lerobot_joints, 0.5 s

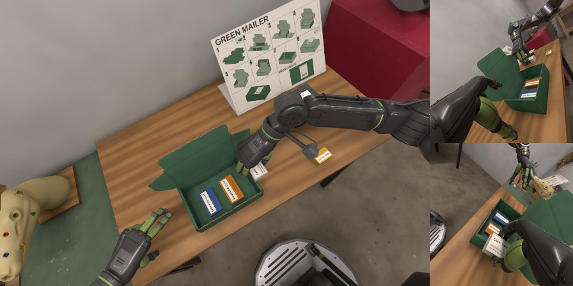R joints 58 36 -58 98 85 -72 -31, 462 -73 117, 0 0 -100, 13 99 0, 40, tips 16 18 124, 24 73 126, 6 73 126, -10 43 56, -22 42 51. L joints 22 66 -25 103 121 -47 -60, 467 246 153, 24 -44 -87, -43 75 -50, 96, tips 15 12 123, 24 -105 125, 7 -106 125, -10 -41 66, -21 -40 60. Torso joints 424. Base. Camera 291 74 729, 46 -15 -88, -58 -80 -17
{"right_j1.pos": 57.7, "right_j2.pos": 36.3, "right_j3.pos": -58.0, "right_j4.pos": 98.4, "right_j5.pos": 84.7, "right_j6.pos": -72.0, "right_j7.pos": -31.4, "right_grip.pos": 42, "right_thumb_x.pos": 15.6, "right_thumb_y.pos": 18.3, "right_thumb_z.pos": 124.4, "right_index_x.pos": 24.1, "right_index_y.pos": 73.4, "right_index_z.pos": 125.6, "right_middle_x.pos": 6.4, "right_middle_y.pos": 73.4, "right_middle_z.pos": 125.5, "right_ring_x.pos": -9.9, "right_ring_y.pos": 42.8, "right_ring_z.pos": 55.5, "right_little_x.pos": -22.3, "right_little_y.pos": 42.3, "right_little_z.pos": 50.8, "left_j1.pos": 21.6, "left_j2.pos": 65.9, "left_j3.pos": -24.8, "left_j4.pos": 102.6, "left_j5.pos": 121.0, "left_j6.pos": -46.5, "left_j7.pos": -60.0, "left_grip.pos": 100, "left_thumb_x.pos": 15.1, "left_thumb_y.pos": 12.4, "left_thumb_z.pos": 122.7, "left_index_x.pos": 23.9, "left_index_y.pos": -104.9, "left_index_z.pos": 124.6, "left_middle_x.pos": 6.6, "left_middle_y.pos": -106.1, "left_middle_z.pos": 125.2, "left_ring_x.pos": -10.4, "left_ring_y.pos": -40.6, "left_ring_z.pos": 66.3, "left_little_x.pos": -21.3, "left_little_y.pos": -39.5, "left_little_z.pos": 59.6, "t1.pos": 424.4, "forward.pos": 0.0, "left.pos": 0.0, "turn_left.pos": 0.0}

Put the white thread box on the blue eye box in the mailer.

{"right_j1.pos": 61.6, "right_j2.pos": 16.8, "right_j3.pos": -63.4, "right_j4.pos": 86.2, "right_j5.pos": 75.5, "right_j6.pos": -69.6, "right_j7.pos": -23.9, "right_grip.pos": 26, "right_thumb_x.pos": 16.7, "right_thumb_y.pos": 31.4, "right_thumb_z.pos": 122.3, "right_index_x.pos": 22.6, "right_index_y.pos": 66.2, "right_index_z.pos": 124.3, "right_middle_x.pos": 6.2, "right_middle_y.pos": 67.2, "right_middle_z.pos": 124.0, "right_ring_x.pos": -10.0, "right_ring_y.pos": 43.0, "right_ring_z.pos": 55.2, "right_little_x.pos": -22.0, "right_little_y.pos": 42.3, "right_little_z.pos": 50.8, "left_j1.pos": 21.5, "left_j2.pos": 66.1, "left_j3.pos": -24.7, "left_j4.pos": 102.7, "left_j5.pos": 121.0, "left_j6.pos": -46.4, "left_j7.pos": -59.9, "left_grip.pos": 100, "left_thumb_x.pos": 15.1, "left_thumb_y.pos": 12.6, "left_thumb_z.pos": 122.6, "left_index_x.pos": 24.1, "left_index_y.pos": -106.2, "left_index_z.pos": 124.4, "left_middle_x.pos": 6.6, "left_middle_y.pos": -106.3, "left_middle_z.pos": 125.2, "left_ring_x.pos": -10.4, "left_ring_y.pos": -40.8, "left_ring_z.pos": 66.5, "left_little_x.pos": -21.0, "left_little_y.pos": -39.5, "left_little_z.pos": 59.7, "t1.pos": 424.2, "forward.pos": 0.0, "left.pos": 0.1, "turn_left.pos": 0.0}
